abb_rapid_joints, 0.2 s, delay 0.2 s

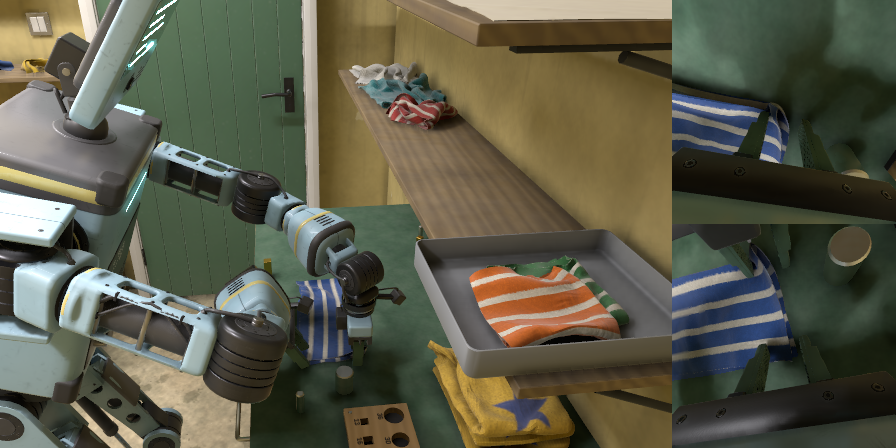R joints 97 23 -108 116 -143 77 109, 440 -50 823, 47 7 -88, -5 -99 -10, 38. L joints 95 -11 -92 42 -104 82 51, 554 -54 820, -1 6 -100, -6 -100 -6, 38. Torso joints 451. Base. Camera 412 -931 1600, 10 88 -47, 99 -11 0
T_ROB_R: MoveAbsJ [96.6,23.5,-108.4,115.7,-142.8,76.6,109.2], vmax, fine, tool0;
T_ROB_R: g_MoveTo 38.0;
T_ROB_L: MoveAbsJ [94.5,-10.6,-91.9,42.3,-103.8,81.6,51.3], vmax, fine, tool0;
T_ROB_L: g_MoveTo 37.7;
Set_torso [450.5];
Set_base [0.0,0.0,0.0];

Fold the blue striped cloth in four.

T_ROB_R: MoveAbsJ [96.2,23.5,-108.5,115.2,-143.3,76.2,109.1], vmax, fine, tool0;
T_ROB_L: MoveAbsJ [94.2,-10.6,-92.1,42.3,-104.0,81.3,51.4], vmax, fine, tool0;
